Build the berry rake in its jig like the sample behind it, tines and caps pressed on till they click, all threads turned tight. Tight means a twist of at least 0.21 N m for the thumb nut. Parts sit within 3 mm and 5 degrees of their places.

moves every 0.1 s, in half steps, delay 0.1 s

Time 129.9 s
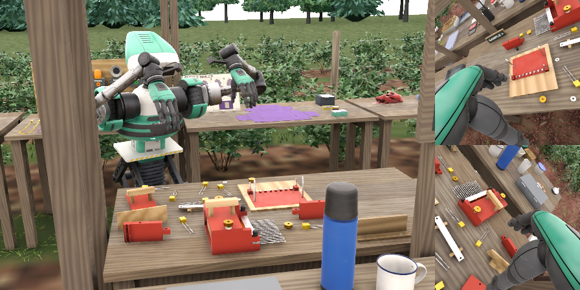C516 R457590622500600500550501413096t515488623i521606624m504606625r487607622l472604602e376588657 L521590704499600500450500587096t515512623i521394624m504394625r487393622l472396602e543584792

hold
B501502501
B505506503
B510512506
B516519508
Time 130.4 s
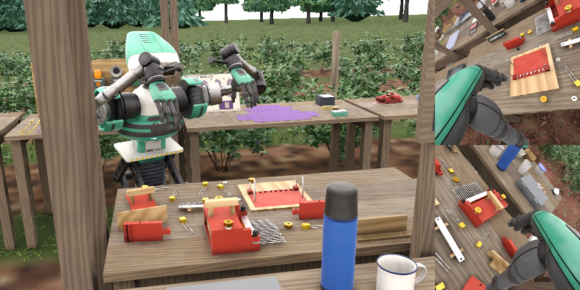C516 R460589622500600500550500414096t515488623i521606624m504606625r487607622l472604602e379588657 L523589704500600499449500586096t515512623i521394624m504394625r487393622l472396602e545584792

R508502499 B521526511
B526531514
B530536517
B533541519
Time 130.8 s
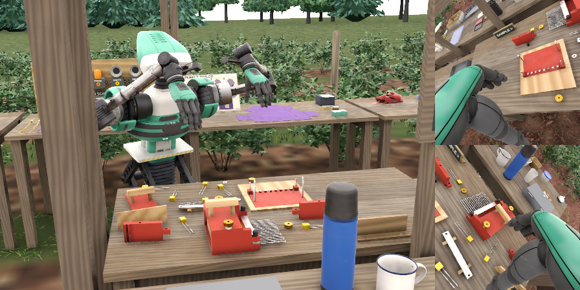C516 R481590621500600500553501415096t515488623i521606624m504606625r487607622l472604602e398588653 L541590706499600500446500584096t515512623i521394624m504394625r487393622l472396602e559584795

B536545520
B538548522
B540550523
B542552524
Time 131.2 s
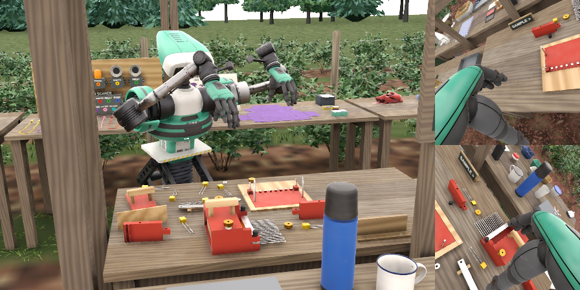C516 R514590622500600500558501419096t515488623i521606624m504606625r487607622l472604602e429588649 L569590710499600500441500581096t515512623i521394624m504394625r487393622l472396602e582584800

B542553524
B542553524
B541551523
B540549522
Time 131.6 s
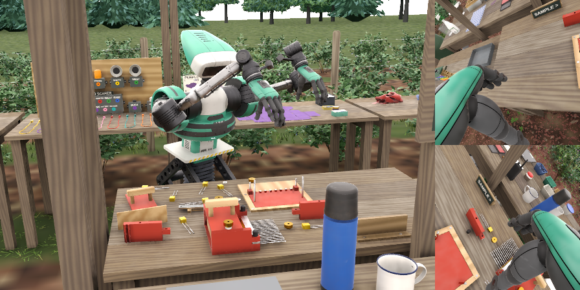C516 R550590625499600500564501423096t515488623i521606624m504606625r487607622l472604602e464588646 L599590716499600499436500577096t515512623i521394624m504394625r487393622l472396602e606584807

B537546521
B534543519
B531538517
B527533515
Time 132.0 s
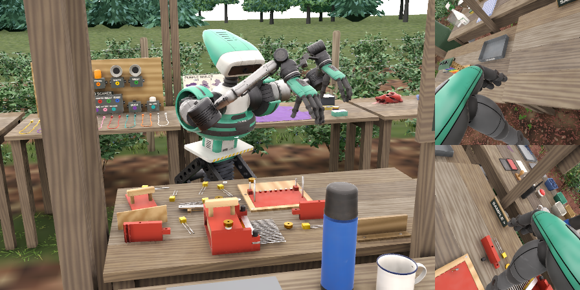C516 R580590629499600500568501426096t515488623i521606624m504606625r487607622l472604602e493588646 L624590723499600499432500573096t515512623i521394624m504394625r487393622l472396602e626584814

B523527513
B518522510
B513516507
B507509504
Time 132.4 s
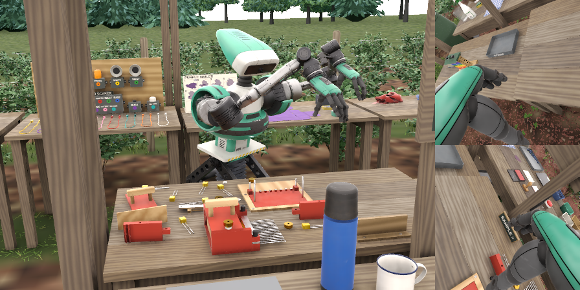C516 R597590632499600500570501428096t515488623i521606624m504606625r487607622l472604602e508588646 L638590728499600499430500571096t515512623i521394624m504394625r487393622l472396602e636584819

hold
hold
hold
L498498500
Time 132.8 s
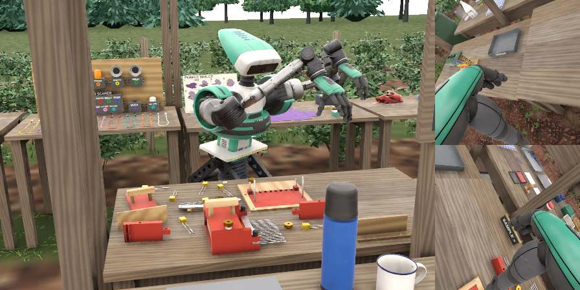C516 R597590632500600500570501429096t515488623i521606624m504606625r487607622l472604602e509588646 L638590728499600499430500571096t515512623i521394624m504394625r487393622l472396602e637584819

hold
hold
hold
hold
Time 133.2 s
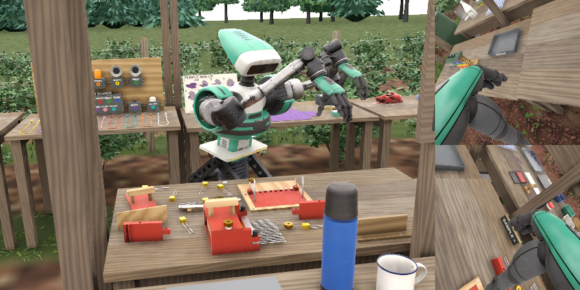C516 R597590633499600500570501429096t515488623i521606624m504606625r487607622l472604602e510588646 L638590728499600499430500571096t515512623i521394624m504394625r487393622l472396602e637584819

hold
R500500502
R502502504502498498500
R505504509505496495500
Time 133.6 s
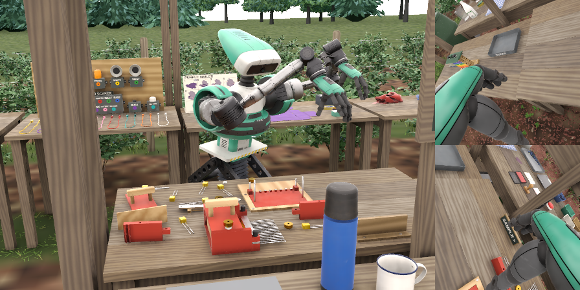C516 R597590633500600501570501429096t515488623i521606624m504606625r487607622l472604602e509588646 L638590728499600499430500571096t515512623i521394624m504394625r487393622l472396602e637584819

R508504513509494493500e492502497
R511506521515492492500e488500498
R513508527519490490500e490502497
R516506534522488485500e485506496
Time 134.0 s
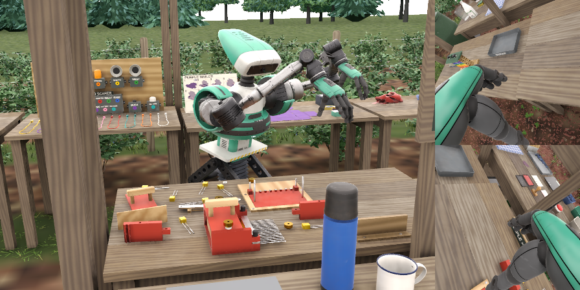C516 R600591638506599512575503434096t515488623i521606624m504606625r487607622l472604602e508589646 L638590728499600499430500571096t515512623i521394624m504394625r487393622l472396602e637584819

R517508540526486483500e481510494
R516506544530486482500e481510494
R517500550536486479500e477510495
R515494557541488477500e475510495
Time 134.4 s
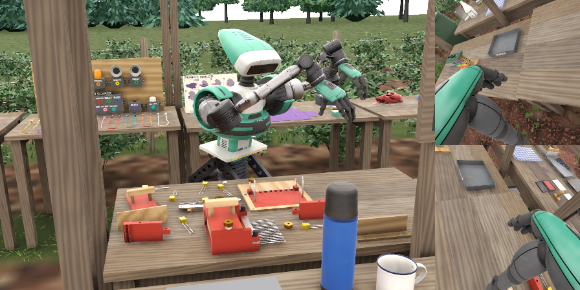C516 R604592646516594530581505441096t515488623i521606624m504606625r487607622l472604602e504591645 L638590728499600499430500571096t515512623i521394624m504394625r487393622l472396602e637584819

R512486561547488476500e475512495
R508476563553488475500e473512495
R506468562559490472500e467514494
R503456556565494472500e463514495
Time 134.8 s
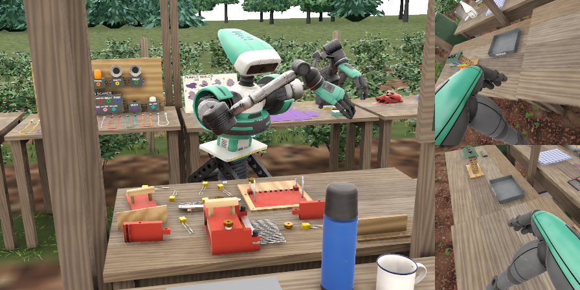C516 R607587660527574562586510450096t515488623i521606624m504606625r487607622l472604602e499593644 L638590728499600499430500571096t515512623i521394624m504394625r487393622l472396602e637584819

R498444549571498473500e463514497
R495430539577500474500e464512499
R489420524584504475500e462512499
R486418504588508477500e460516499
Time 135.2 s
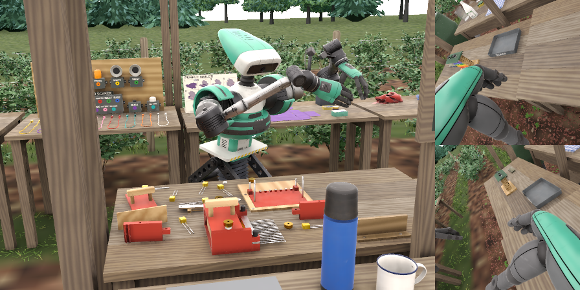C516 R606573669537529588589517457096t515488623i521606624m504606625r487607622l472604602e491595643 L638590728499600499430500571096t515512623i521394624m504394625r487393622l472396602e637584819

R485414480592512480500e458516501
R484418456596516482500e456514502
R486422437603518485500e460516503
R497436428611520486500e476528501
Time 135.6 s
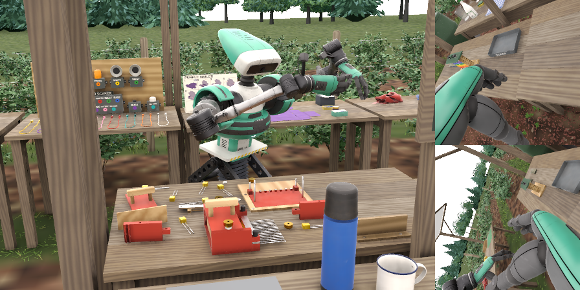C516 R604554662546465581588532464096t515488623i521606624m504606625r487607622l472604602e483598644 L638590728499600500430500571096t515512623i521394624m504394625r487393622l472396602e637584819

R505448417617522487500e490534503
R512486402622524494500e496542502
R512520392623524502500
R512568390626524510500e499542504
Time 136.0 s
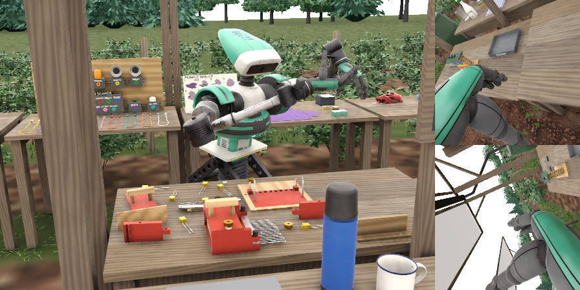C516 R606548641553418522585550484096t515488623i521606624m504606625r487607622l472604602e482605644 L638590728499600499430500571096t515512623i521394624m504394625r487393622l472396602e637584819

R507604396625526518500e499544506
R503644415622526527500e495542507
R493672442617524535500e493538507
R473658461606524537500e487528508
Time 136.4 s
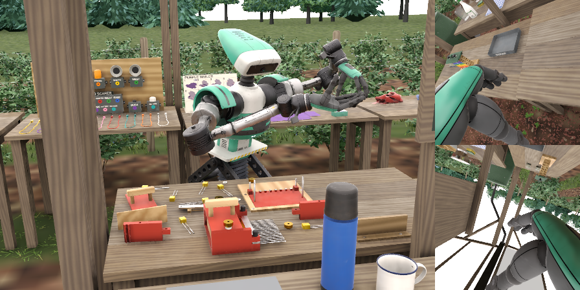C516 R606575620561441447576563519096t515488623i521606624m504606625r487607622l472604602e480613646 L638590728499600499430500571096t515512623i521394624m504394625r487393622l472396602e637584819

R448612470585520535500e475510507
R422572470571520533500
R389566456567526536500e432456507
R360566445569536536500e415438515
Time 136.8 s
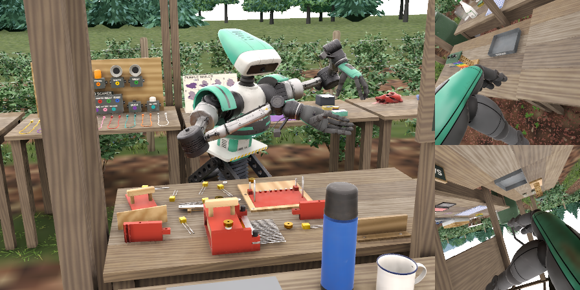C516 R592596613559493419565563542096t515488623i521606624m504606625r487607622l472604602e472611647 L638590728499600499430500571096t515512623i521394624m504394625r487393622l472396602e637584819

R338566446573546531500e407434526
R328556462572550527500e406440536
R324548482571550521500e409454546
R329538502571550517500e416464549
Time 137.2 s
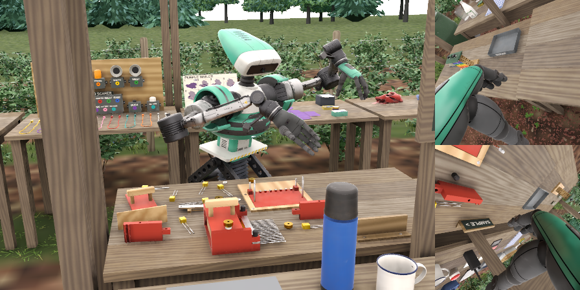C516 R557610605529544415569552550096t515488623i521606624m504606625r487607622l472604602e453599654 L638590728499600499430500571096t515512623i521394624m504394625r487393622l472396602e637584819

R339530521568548513500e423470556
R349522535566546508500e430478555
R365514546563542504500e437490557
R380508554561538500500e445500557
